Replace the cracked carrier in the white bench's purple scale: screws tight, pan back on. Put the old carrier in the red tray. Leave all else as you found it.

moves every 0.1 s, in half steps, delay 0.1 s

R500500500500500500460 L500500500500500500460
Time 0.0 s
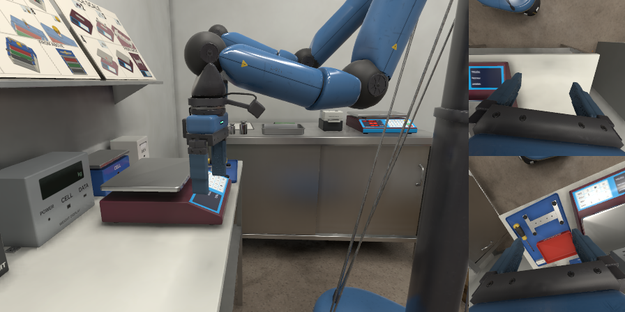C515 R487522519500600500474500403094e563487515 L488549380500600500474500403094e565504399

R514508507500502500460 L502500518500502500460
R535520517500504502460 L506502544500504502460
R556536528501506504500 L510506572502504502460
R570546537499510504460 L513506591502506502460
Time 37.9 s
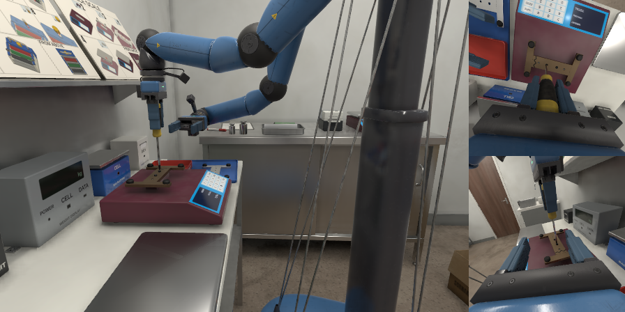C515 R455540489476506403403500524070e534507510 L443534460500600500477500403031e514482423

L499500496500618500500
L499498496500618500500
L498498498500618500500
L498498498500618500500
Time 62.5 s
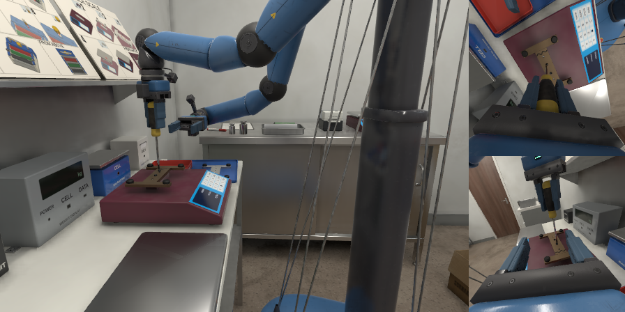C515 R455540489476506403403500524070e534507510 L442534460500600500570500429031e513482424

L502500498500618500500
L500498498498618500500
L500498498498616500500
L500498500500618500500
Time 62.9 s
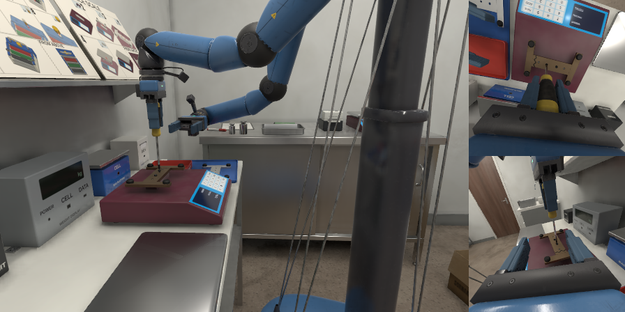C515 R455540489476506403403500524070e534507510 L442534460500600500488500401031e514482423

L500500498500618500500
L500498498500618500500
L500498498500618500500
L498498498500618500500
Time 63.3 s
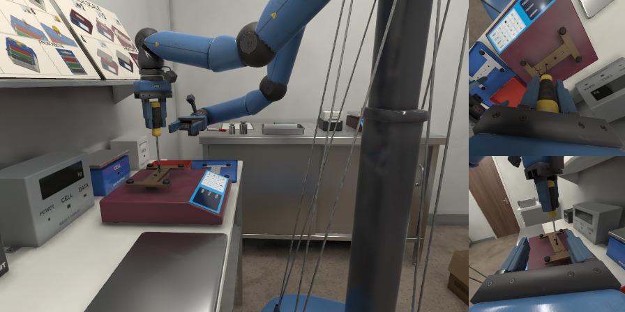C515 R455540489476506403403500524070e534507510 L442534459500600500415500447031e513482423

L498500500500610500500
L500508500500568500500
L500512500500514500500
L502508500500452500500
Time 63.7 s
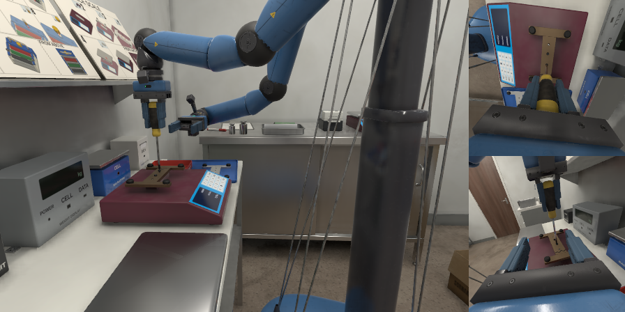C515 R455540489476506403403500524070e534507510 L442534459500600500402500518031e513481423

L504506499500406500500
L504506499500386500500
L502506500500380498500
L502506502500380498500
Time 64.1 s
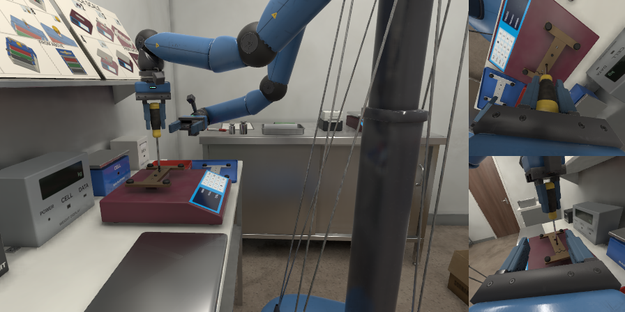C515 R455540489476506403403500524070e534507510 L442535459499600500407500462031e514482423

L502506502500380500500
L502506502500380500500
L500504500500380500500
L500504500500378500500
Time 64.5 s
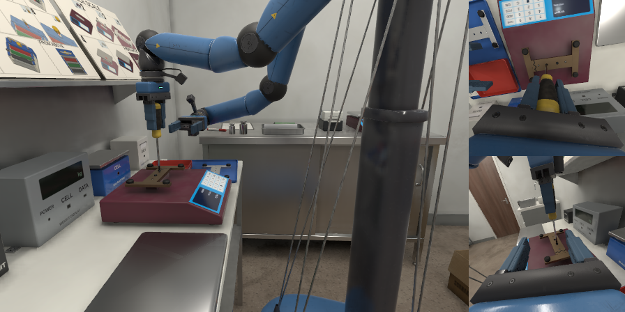C515 R455540489476506403403500524070e534507510 L442535460500600500471500404031e514482423

L500504500500376500500
L500504500500374500500
L500504500500374500500
L498502500500376500500
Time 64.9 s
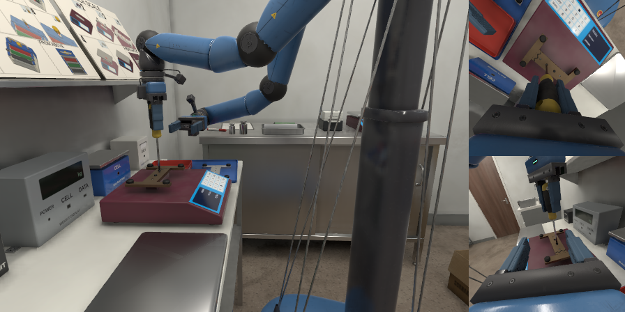C515 R455540489476506403403500524070e534507510 L442535460500600500556500417033e514482424

L498502500500384500500
L500502500500424500500
L500502500500472500500
hold
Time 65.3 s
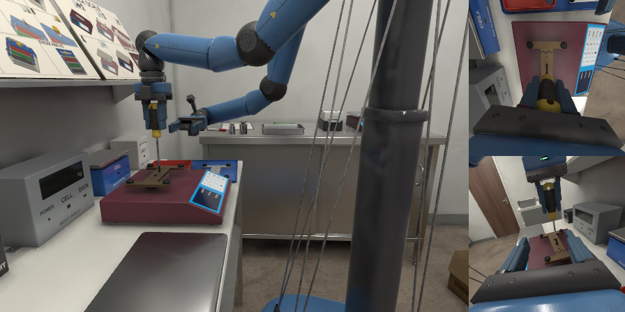C515 R455540489476506403403500524070e534507510 L442535460500600500597500477033e513481424

hold
L502502500500510500500
L502502498500526500500
L502502498500534500500
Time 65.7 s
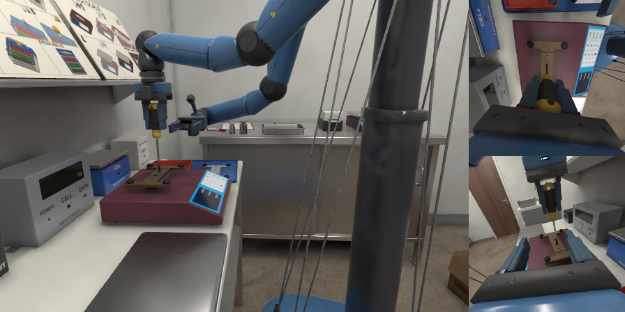C515 R455540489476506403403500524070e534507510 L442535460500600500597500476033e513481424

L502502500500534500500
L500502500500522500500
L500502500
hold
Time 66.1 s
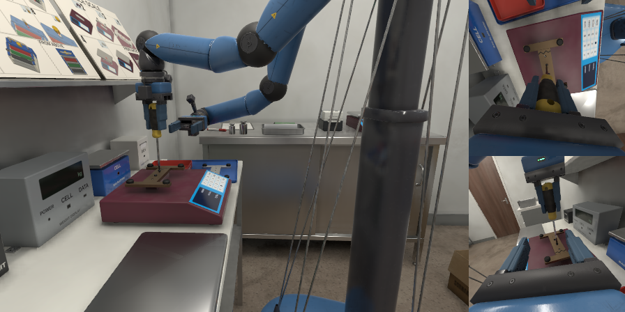C515 R455540489476506403403500524070e534507510 L442535460499600500590501456032e513482424

hold
L500496500
L500490498500510500500
L501488494500542500500
L501492487500574500500
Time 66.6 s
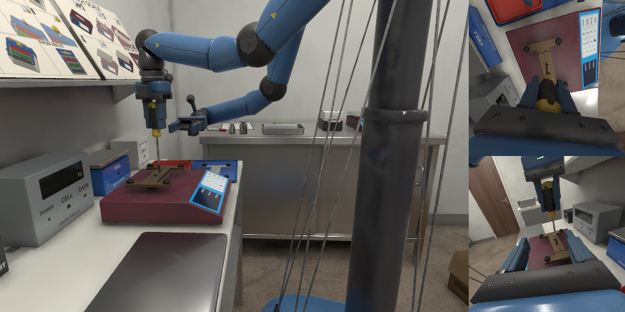C515 R455540489476506403403500524070e534507510 L442534460500600500586500449032e513482424

L501496485500590500500
L500498484498592500500
L500498484498592500500
L501498485500592500500
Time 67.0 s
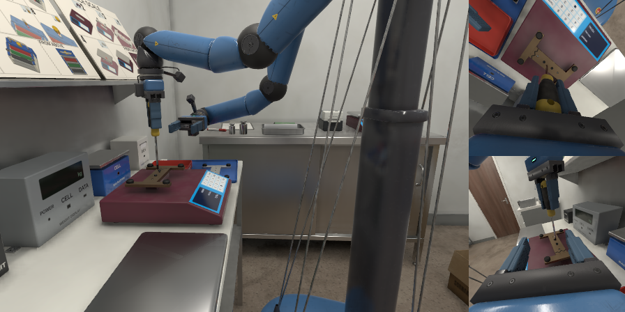C515 R455540489476506403403500524070e534507510 L442534457500600500535500407033e514483422

L499498486500592500500
L499500486500594500500
L499500486500594500500
L498500484498592500500
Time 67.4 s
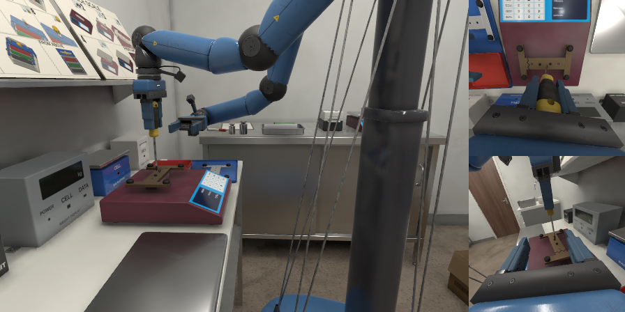C515 R455540489476506403403500524070e534507510 L442534453500600501458500409033e514484420

L498500484498592500500
L499500488500586500500
L501500494500554500500
L502500498
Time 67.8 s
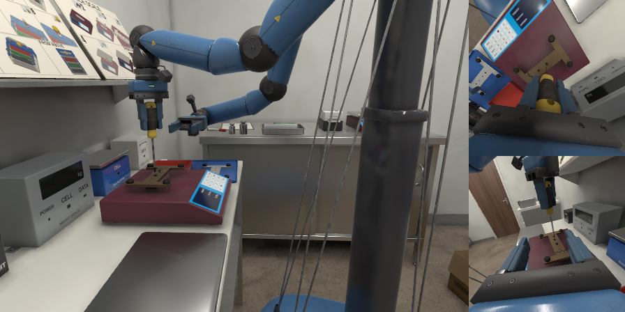C515 R455540489476506403403500524070e534507510 L441534451500600500416500446033e514485419

hold
hold
hold
L500504502
L500510502
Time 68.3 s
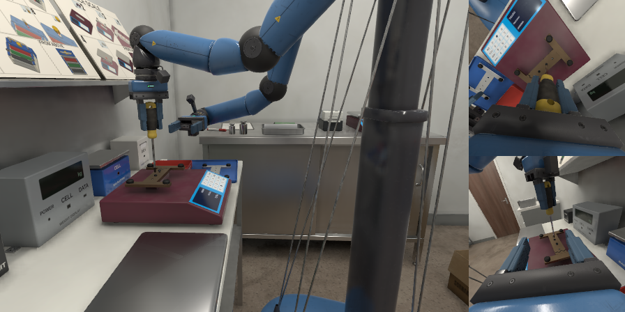C515 R455540489476506403403500524070e534507510 L442534450500600500414500448032e515485419

L502514502
L502514502500494500500
L500510500500456500500
L500508500500416500500
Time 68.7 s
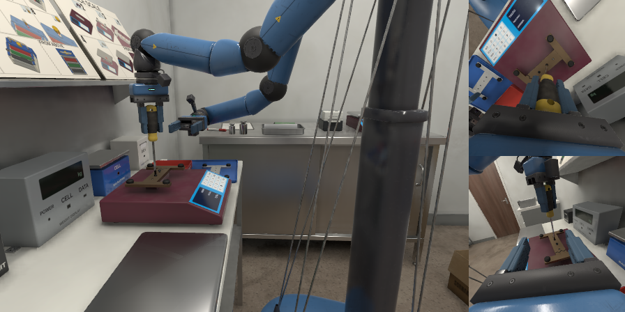C515 R455540489476506403403500524070e534507510 L442536451500600500418499443032e515485419

L500508500500398500500
L500508500502394500500
L500508500502394500500
L500508500500394500500
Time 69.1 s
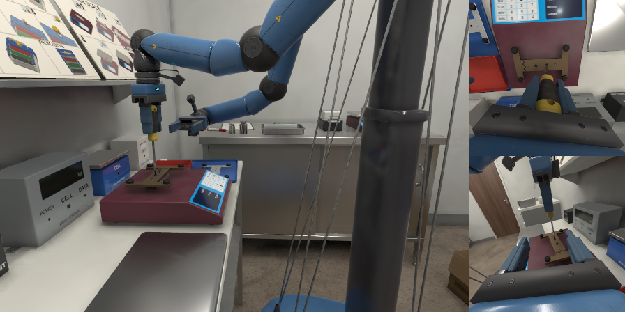C515 R455540489476506403403500524070e534507510 L442536451500600500490500401032e515485419

L500508500500394500500
L500506500500394500500
L500506500500394500500
L500506500500394500500
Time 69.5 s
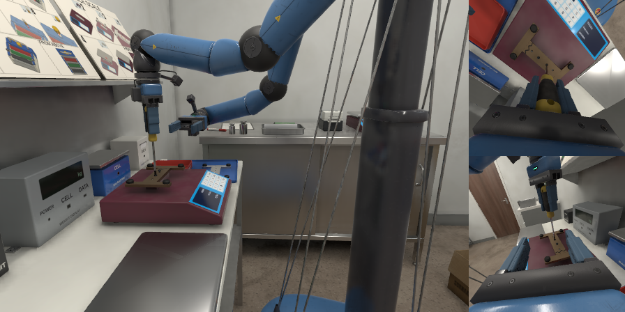C515 R455540489476506403403500524070e534507510 L442536451500600500556500417032e514485419

L500506498500394500500
L500506498500400500500
L500506498500438500500
L500506498500478500500
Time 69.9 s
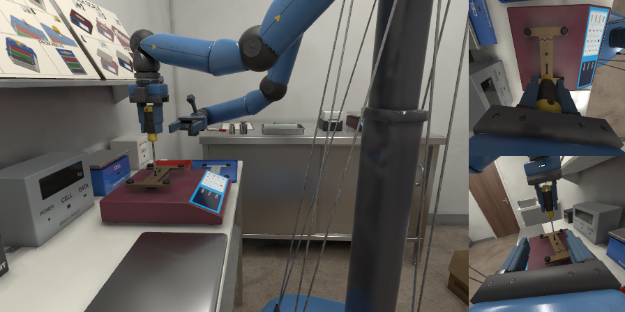C515 R455540489476506403403500524070e534507510 L441536451500600500597500477032e514484419

hold
hold
L500498500
L500492500500508500500
L500490500500550500500
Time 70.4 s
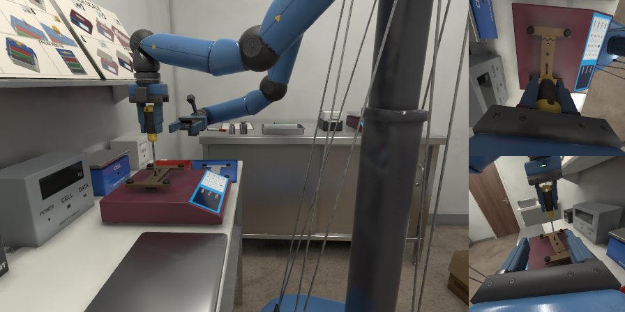C515 R455540489476506403403500524070e534507510 L441536451500600500598500481032e514485419

L502494500500594500500
L504496499500614500500
L504498499500618500500
L502498500500618500500
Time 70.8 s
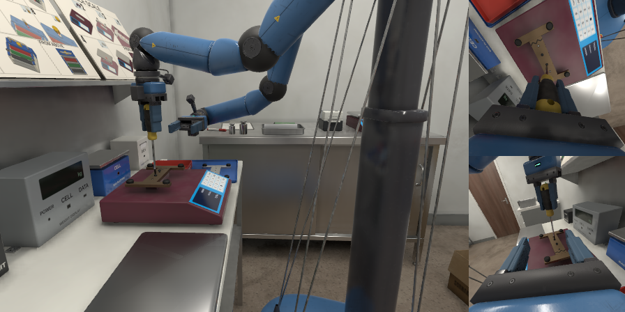C515 R455540489476506403403500524070e534507510 L442535451500600500570500429032e514485419

L500500500500618500500
L500500498500618500500
L500498498500616500500
L502498498500618500500
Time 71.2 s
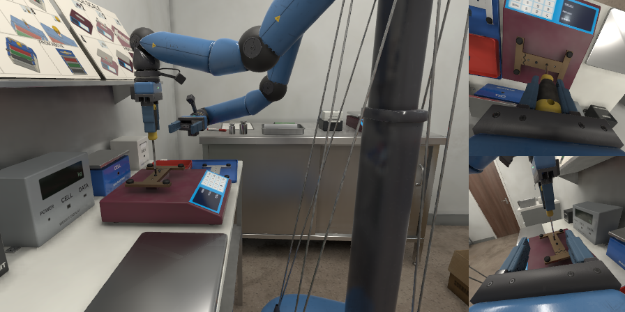C515 R455540489476506403403500524070e534507510 L442535451500600500477500403032e514485419

L502498500500618502500
L500500500500618502500
L500500500500618500500
L500498498498618500500
